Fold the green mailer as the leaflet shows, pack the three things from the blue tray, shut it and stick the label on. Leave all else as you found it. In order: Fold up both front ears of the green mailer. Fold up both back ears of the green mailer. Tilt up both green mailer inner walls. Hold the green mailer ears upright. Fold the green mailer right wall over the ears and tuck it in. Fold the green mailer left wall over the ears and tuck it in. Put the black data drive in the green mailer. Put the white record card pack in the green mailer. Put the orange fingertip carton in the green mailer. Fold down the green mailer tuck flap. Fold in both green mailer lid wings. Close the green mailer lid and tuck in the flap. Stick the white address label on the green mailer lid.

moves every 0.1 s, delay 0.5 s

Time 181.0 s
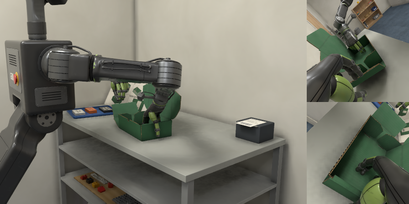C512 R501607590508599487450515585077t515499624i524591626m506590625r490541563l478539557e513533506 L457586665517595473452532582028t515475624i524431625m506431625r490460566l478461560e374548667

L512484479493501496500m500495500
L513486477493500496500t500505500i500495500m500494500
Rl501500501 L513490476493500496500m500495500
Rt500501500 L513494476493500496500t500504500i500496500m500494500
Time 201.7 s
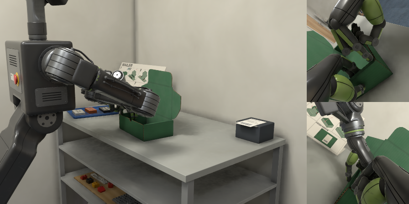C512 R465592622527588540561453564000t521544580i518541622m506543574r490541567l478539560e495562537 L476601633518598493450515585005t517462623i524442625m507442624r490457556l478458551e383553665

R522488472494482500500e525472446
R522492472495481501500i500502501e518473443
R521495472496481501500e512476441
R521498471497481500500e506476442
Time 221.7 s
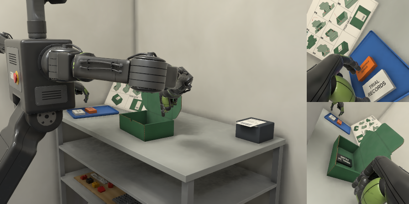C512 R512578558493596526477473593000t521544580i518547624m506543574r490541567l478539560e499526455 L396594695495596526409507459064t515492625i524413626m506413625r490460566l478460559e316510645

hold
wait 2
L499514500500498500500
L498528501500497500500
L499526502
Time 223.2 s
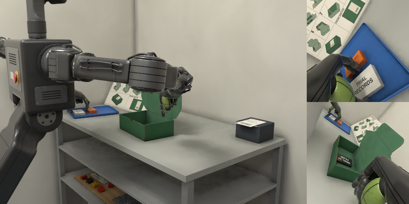C512 R512578558493596526477473593000t521544580i518547624m506543574r490541567l478539560e499526455 L396607695494596526410507456066t515493625i524413626m507412625r490460567l478460559e319517650

Lt500496500i500504500m500505500
Lt500496499i500502499r500500499
Lt501482497i499508498m499509497r500500497l501500498
Lt502469493i499515497m499515495
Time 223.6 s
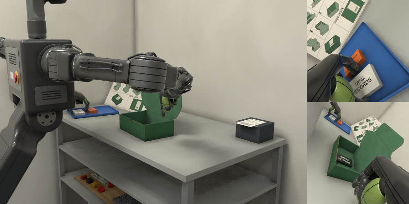C512 R512578558493596526477473593000t521544580i518547624m506543574r490541567l478539560e499526455 L396608695494596526410507456061t515492625i524415626m507416625r490460567l478460559e319518650

Lt503465491i498516497m499516495r500500497l501500497
Lt503464491i498518497m500518495r500500497
Lt503465491r500500497l500500498
Lr500500497l500500498
Lt502467492i499517497m499516496r500500497l500500498
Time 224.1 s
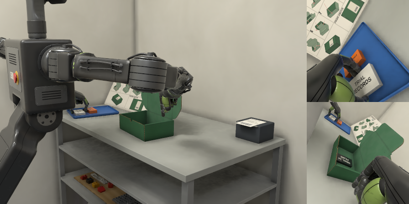C512 R512578558493596526477473593000t521544580i518547624m506543574r490541567l478539560e499526455 L396608695494596526410507456050t515487624i524422625m506422625r490460565l479460558e319518650

Lt502470493i499515497m499515496l500499498
L499498499t502473494i499514498m500513497r500499497l500499498
L499493499t502475495i499513498l500499498
L500486499m500512497
L500476499t501477496m500509498r499499499l500499499
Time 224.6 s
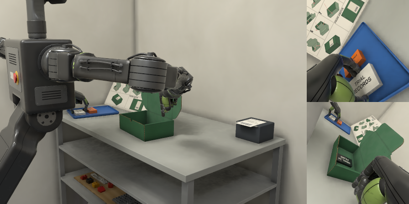C512 R512578558493596526477473593000t521544580i518547624m506543574r490541567l478539560e499526455 L396608695494596526410507456049t515486624i523422625m507422625r490460561l479460555e319518650

L500467499t501478496i498513498l500499499e490487489
L502460496500501500500t501479496i498512498m500508498r500499499
L506458493500503500500r500498499
L513468485500506500500t502477496i499513498m499509498
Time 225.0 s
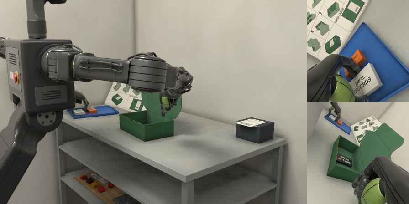C512 R512578558493596526477473593000t521544580i518547624m506543574r490541567l478539560e499526455 L396607695494596526410507456048t515486624i524421625m506424624r490459558l479459552e319517649

L522479478500510500500t502475495i499514498m499510498
L530490472500513500500t502474495i499515498m500511498
L535497468500515500500
L537499466500517500500
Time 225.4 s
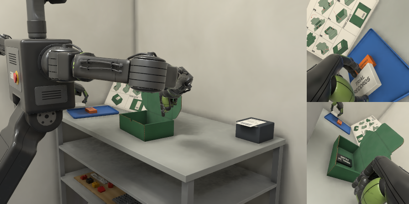C512 R512578558493596526477473593000t521544580i518547624m506543574r490541567l478539560e499526455 L396594695495596526410507457048t515486624i524421625m507424625r490459556l478458551e315512645

L537500466500517500500
L537500465500516500500t502477496i498514498m499510498
L537499465500516500500
L536499466500517500500t502478496m499509497
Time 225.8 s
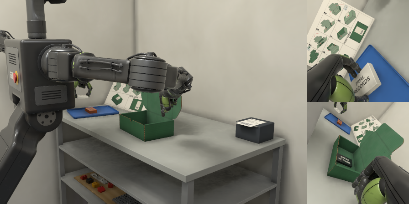C512 R512578558493596526477473593000t521544580i518547624m506543574r490541567l478539560e499526455 L405584687498596527405507469048t515485624i524421626m506424625r490457556l478458551e316509645

L536499466500517500500t502479497i498513498
L537499466500516500500m500508498
L537499465500516500500t502478496m500508498
L537499466500516499500t502476496i499514498m500509498e538525515
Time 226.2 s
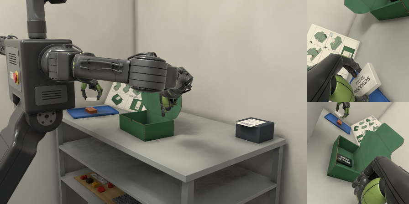C512 R512578558493596526477473593000t521544580i518547624m506543574r490541567l478539560e499526455 L422584672505596527400507494048t515485624i524421626m507424625r490457556l478458551e323516653

L536499466500517499500e543523512
L536499466500517500500
L536499466499516500500
L536499466499516500500
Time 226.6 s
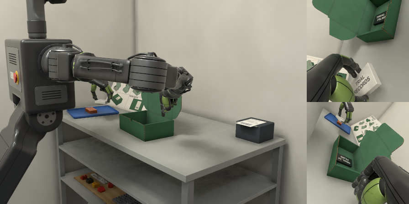C512 R512578558493596526477473593000t521544580i518547624m506543574r490541567l478539560e499526455 L438584657511596525402506519048t515486624i524421626m506424625r490457556l478458551e335529661

L536499466500516500500
L536499466500516499500
L536499466500516499500
L536499467500517500500
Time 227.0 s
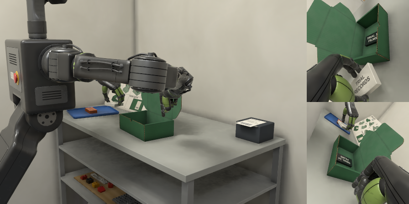C512 R512578558493596526477473593000t521544580i518547624m506543574r490541567l478539560e499526455 L455584642517596521410506543048t515485624i524421626m506424625r490457556l478458551e354540667

L536499467500516500500e549503489
L532504470500514499500
L526512476500512499500
L515525485500508500500
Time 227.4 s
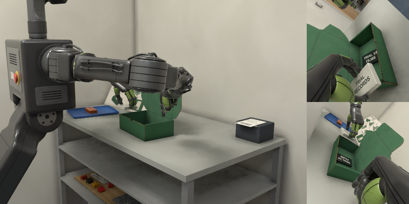C512 R512578558492596526477473593000t521544580i518547624m506543574r490541567l478539560e499526455 L472584627522596516423507564048t515485624i524421626m506424625r490457556l478458551e376547667

L505534494t501478496
L499532500
L498524501499500499500
L498517500
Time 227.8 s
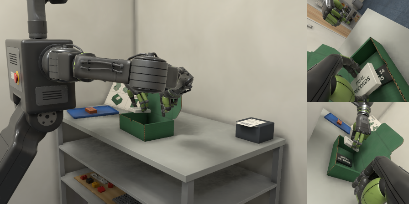C512 R512578558492596526477473593000t521544580i518547624m506543574r490541567l478539560e499526455 L488585612525596511441506580048t515485624i524421626m506424625r490457556l478458551e397550662

L499513500
L499507500
hold
Lt502475495
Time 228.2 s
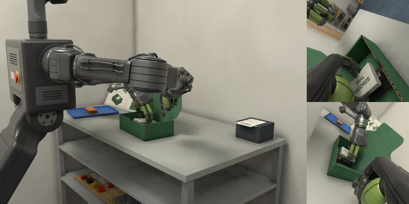C512 R512578558492596526477473593000t521544580i518547624m506543574r490541567l478539560e499526455 L492598608525596509447506584048t515485624i524421626m506424625r490457556l478458551e401556658

hold
L499499500500500500500
R499499500
hold
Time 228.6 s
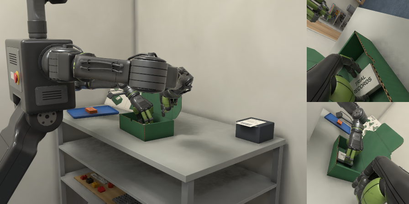C512 R512578558492596527477472593000t521544580i518547624m506543574r490541567l478539560e499526455 L492604608526596508447507584048t515486624i524422626m506424625r490457556l478458551e400559657

hold
L499499500500500500500
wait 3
Lt502477495
Lt501489499i499507499m500504499
Lt500501500i500499500m500499500
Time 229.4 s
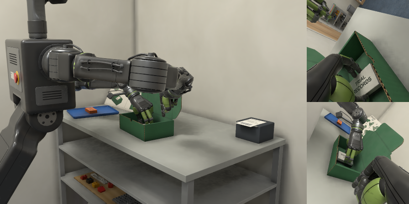C512 R512578558492596526477472593000t521544580i518547624m506543574r490541567l478539560e499526455 L492603608527596508447508584048t515486624i524421626m506424625r490457556l478458551e400559657

Lt500502500i500497500m500497500
Lt500504500i500496500m500495500
Lt500510500i500490500m500487501r500502502l500501502
Lt500508500i500493500r500501504l500501503
Lt500504500m500493500r500503505l501502506
Lr500501506l500501504
Lr500500504l500500502
Lm500501500r500499503l500500502
Lr500500502
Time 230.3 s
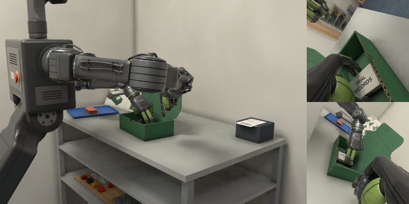C512 R512578558492596526477472593000t521544580i518547624m506543574r490541567l478539560e499526455 L492604608527596508447508584059t515491624i524415626m506418625r490458556l478458551e400559657

Lr500500502
Ll500500501
Lr500500501
hold
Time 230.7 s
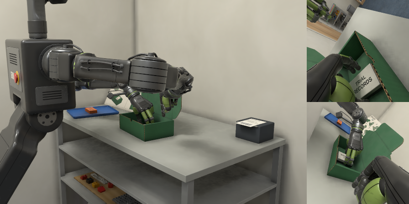C512 R512578558492596526477472593000t521544580i518547624m506543574r490541567l478539560e499526455 L492604608527596508447508584069t515495624i524411626m506411625r490460563l478460556e400559657

L498499500501500501500l501501501
hold
L498499500
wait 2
L498479501i500498499
L497460502t501493500i499501500m500503500r500500499
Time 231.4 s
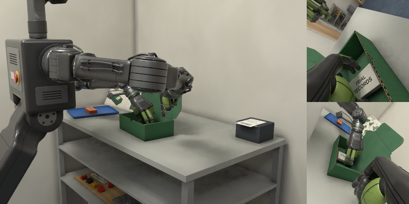C512 R512578558492596526477472593000t521544580i518547624m506543574r490541567l478539560e499526455 L492604608526596509447507585068t515495624i524411626m506412625r490459566l478460559e400559657

L493457506500497500500t500498500i500502500m500501500r500501500
L488466512500495500500t500492500i499504500m500504500r500500499
L481477522500491500500t500502500i500502500m500499500r500500501
L474488531500487500500m500499500
L470495536500486500500
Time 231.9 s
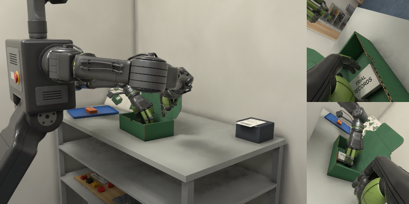C512 R512578558492596526477473593000t521544580i518547624m506543574r490541567l478539560e499526455 L492600608526596509447506585068t515495624i524411626m506412625r490460566l479461559e400558658

L468498538499485500500
L467499538499484500500
L467499538500484500500
L468498538501485500500e456484504
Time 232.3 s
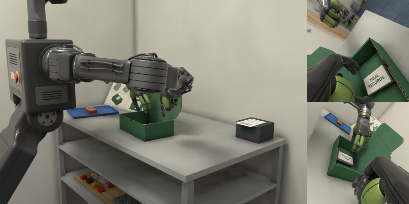C512 R512578558492596527477472593000t521544580i518547624m506543574r490541567l478539560e499526455 L487586614525596511440506580060t515489625i523414626m506415625r490460566l479461559e395551662

L468499538501485501500
L468499538500484500500
L468499538500484500500
L468498538500484500500
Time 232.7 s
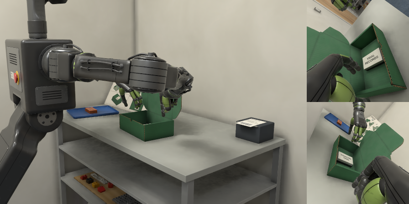C512 R512578558492596526477472593000t521544580i518547624m506543574r490541567l478539560e499526455 L474585630522596516424507564064t515493625i524414626m506413625r490460566l479461559e376548667

L469498538500485500500
L469499538500485500500
L468499538500484500500
L468498538500484500500
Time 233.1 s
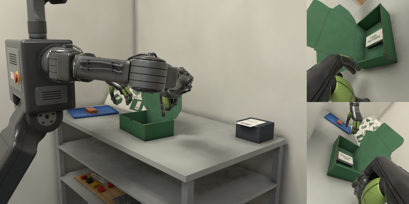C512 R512578558492596526477472593000t521544580i518547624m506543574r490541567l478539560e499526455 L460584647518596521411507544064t515493625i524414626m506413625r490460566l479461559e357541667

L468498538500484500500
L469499538501484500500
L469499538501485500500
L468498538500485500500
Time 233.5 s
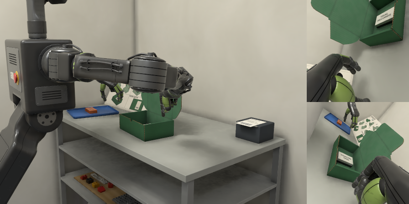C512 R512578558492596526477473593000t521544580i518547624m506543574r490541567l478539560e499526455 L446584665512596524403507522064t515493625i524414626m506413625r490460566l479461559e341533664

L468498538500484500500
L470500537500485500500
L472504534500486500500
L481518523501490500500
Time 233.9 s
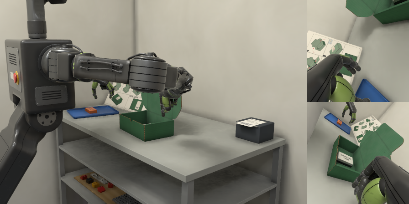C512 R512578558493596526477473593000t521544580i518547624m506543574r490541567l478539560e499526455 L432584682506596526400507498064t515493625i524414626m506413625r490460566l479461559e331525659

L490530511501495500500
L497522503
L499507500
hold
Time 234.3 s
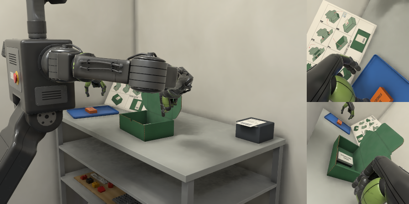C512 R512578558492596526477473593000t521544580i518547624m506543574r490541567l478539560e499526455 L418584699500596527403507475064t515493625i524414626m506413625r490460566l479461559e326519655

hold
hold
hold
L501498498
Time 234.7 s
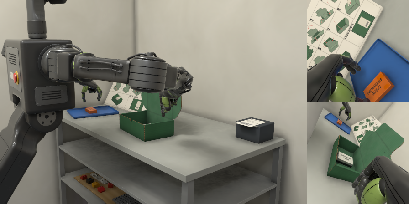C512 R512578558493596526477473593000t521544580i518547624m506543574r490541567l478539560e499526455 L413594706498596527406507466064t515493625i524414626m506413625r490460566l479461559e326520656

hold
hold
hold
L498512499500494500500
L495524499500489500500
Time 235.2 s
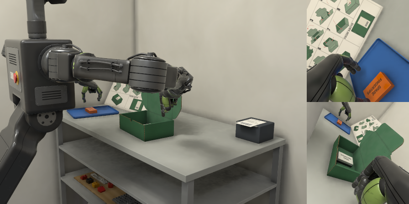C512 R512578558493596526477473593000t521544580i518547624m506543574r490541567l478539560e499526455 L413594706497596527406507466064t515493625i524414626m506413625r490460566l479461559e327520656

L496525499500490500500
L497519500500494500500
L499515499
L499512499
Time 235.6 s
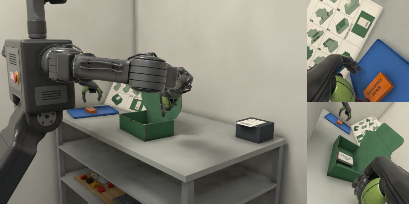C512 R512578558493596526477473593000t521544580i518547624m506543574r490541567l478539560e499526455 L413594706497596527407507465064t515493625i524414626m506413625r490460566l479461559e327520656

L499507499
hold
hold
Lt500494500i500505500m500506500
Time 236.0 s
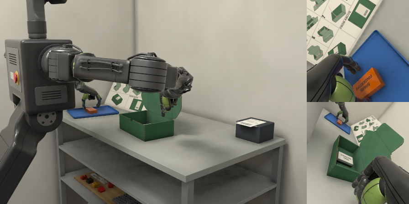C512 R512578558493596526477473593000t521544580i518547624m506543574r490541567l478539560e499526455 L412605705494596526412507454064t515493625i524414626m506413625r490460566l479461559e329524658

Lt500488500i500511500m500512500
Li500511500m500512500
Lt500490500i500511500m500511500
Lt500497499i500502499m500502499r500500499
Lt501485497i499507498m500506498r500500498l500500498
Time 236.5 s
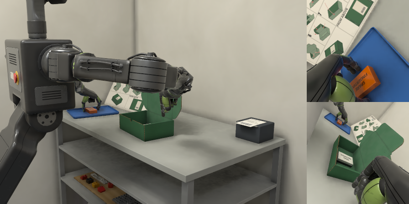C512 R512578558493596526477473593000t521544580i518547624m506543574r490541567l478539560e499526455 L411608705494596526412507454064t515493625i524414626m506413625r490460566l479461559e330525658

Lt502472493i499512497m499512496r500500497
Lt503467490i498516496m499515495r500500497l501500497
Lt503469491r500500497
Lt503467490i498518496m500518495r500500497l501499497
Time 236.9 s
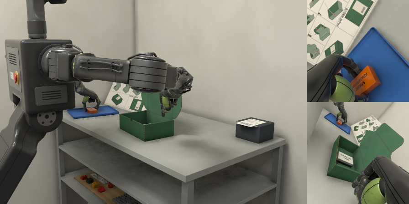C512 R512578558493596526477473593000t521544580i518547624m506543574r490541567l478539560e499526455 L411608705494596526412507454042t515483625i524425626m506425626r490460566l479461559e330525658

Lr500500497
Lr500500497l500500498
Li499517496m499516494r500500497l500500498
L500497499t502470491i499515497m499515495l500500498
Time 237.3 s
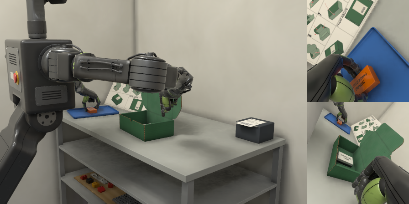C512 R512578558493596526477473593000t521544580i518547624m506543574r490541567l478539560e499526455 L411608705494596526412507454039t515480624i524426625m506426625r490460564l479461557e330525658

L500492499t502471492i499514497m500514496r500499498l500499498
L500485499t502472492m500513496
L499474499t502473493i499513497l500499499
L499464498t501474493r499499499l500499499
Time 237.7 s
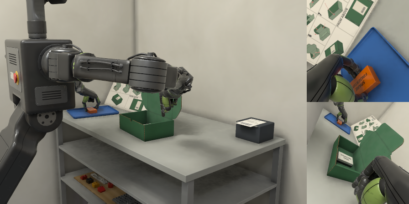C512 R512578558493596526477473593000t521544580i518547624m506543574r490541567l478539560e499526455 L411608705494596526412507454038t515480624i523427625m506427625r490460560l479460554e330525658

L502459495500501500500m499512496
L506460490500504500500t501475493r499499499
L513470481500508500500
L520481473500511500500
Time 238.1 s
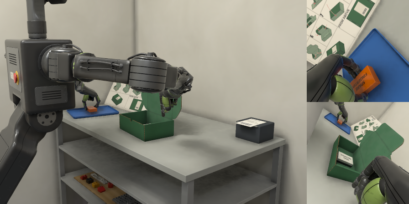C512 R512578558492596526477473593000t521544580i518547624m506543574r490541567l478539560e499526455 L412605705494596526412507454039t515480624i524427625m507427625r491459557l479460552e329524658

L527491465500515500500t502473493m500513496r500498499
L531497461500517500500
L532500460500517500500t503472492i499514497m500514495
L533500459500518500500
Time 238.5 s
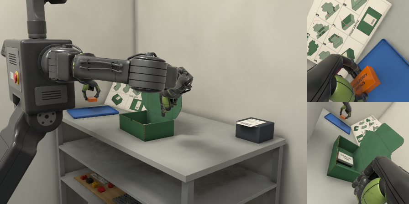C512 R512578558493596526477473593000t521544580i518547624m506543574r490541567l478539560e499526455 L413589704495596526410507456039t515481624i524427625m506427625r490458556l478459551e326519655

L532499460500518500500
L532499460500517500500
L532499460500517500500e525518512
L532499460500518500500
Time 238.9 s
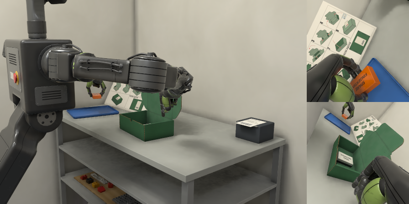C512 R512578558493596526477473593000t521544580i518547624m506543574r490541567l478539560e499526455 L424584690500596527403507476039t515481624i524427625m506427625r490457556l478459551e327521657

L531499460500518500500
L531500459499517500500
L531499460499517500500
L532499461500518500500
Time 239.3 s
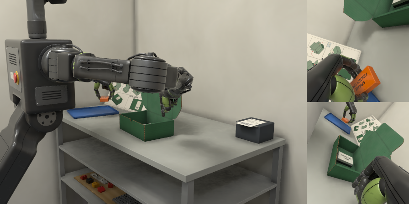C512 R512578558493596526477473593000t521544580i518547624m506543574r490541567l478539560e499526455 L439584672507596526400507502039t515481624i524427625m507427625r490457556l478459551e336530661

L532500461500518500500
L531499461500517500500e543511502
L531499460500517500500
L532499460500517499500
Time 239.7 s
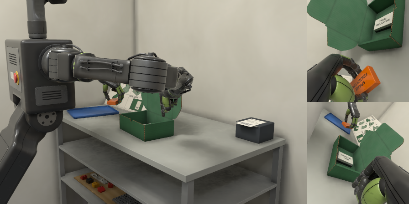C512 R512578558493596526477473593000t521544580i518547624m506543574r490541567l478539560e499526455 L453584655514596523404507528039t515481624i524427625m507427625r490457556l478459551e349538666

L531499461499517499500
L531499462500518500500
L531499462500517500500
L529503464500516500500
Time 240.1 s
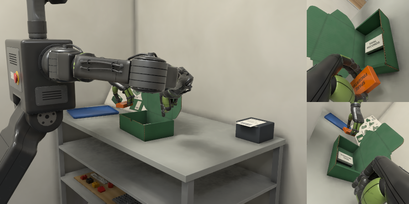C512 R512578558492596526477473593000t521544580i518547624m506543574r490541567l478539560e499526455 L468584638519596519415506553039t515481624i524427625m507427625r490457556l478459551e368545668

L520516475500511499500
L510528486500506499500
L502529495
L498523500
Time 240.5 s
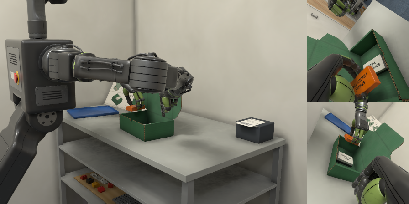C512 R512578558492596526477473593000t521544580i518547624m506543574r490541567l478539560e499526455 L482584620523596513432506573039t515481624i524427625m507427625r490457556l478459551e389549665

L498517501
L498513500500500500500
L499507499
hold
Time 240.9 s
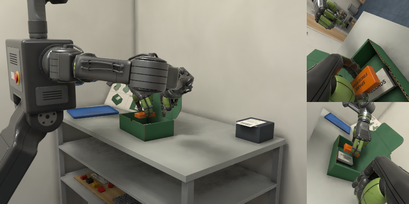C512 R513578558492596526477472593000t521544580i518547624m506543574r490541567l478539560e499526455 L492591608525596509446506584039t515481624i524427625m507427625r490457556l478459551e402554659

hold
Lt502479495i498510498m499510497
Lt501493499i499503499m500503499
Lt500501500i500499500m500499500
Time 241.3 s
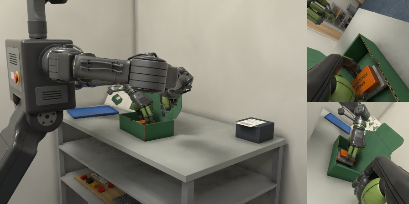C512 R512578558492596526477472593000t521544580i518547624m506543574r490541567l478539560e499526455 L492600608526596509447506584039t515481624i524427625m507427625r490457556l478459551e401558657

Lt500503500i501497500m500497500
Lt500504500i501495500m500495500
Lt500509500i500490500m500490500r500502504l500500503
Lt500507500i500493500m500493500r500501503l500501503
Lt500504500i499496500r500502507l501502506
Lr500501504l500501504
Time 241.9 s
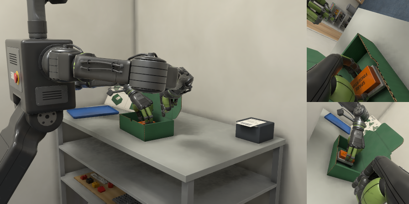C512 R512578558492596526477472593000t521544580i518547624m506543574r490541567l478539560e499526455 L492600608526596509447506584042t515483624i524426625m506426625r490457556l478459551e401558657

Lt500499500r500500504l500500503
Lr500500502l500500502
Lr500500502
hold
